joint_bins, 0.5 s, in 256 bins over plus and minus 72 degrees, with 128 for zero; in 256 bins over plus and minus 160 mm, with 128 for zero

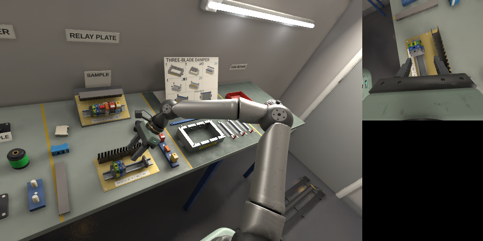R joints 49 54 74 108 -20 48 -53, 513 142 87, -7 60 -80, 97 -15 -19, 59. Torso joints 475. Camera 95 368 696, 54 -55 -64, -51 -82 26

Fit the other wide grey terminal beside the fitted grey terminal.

97 118 97 93 129 167 170 143 128
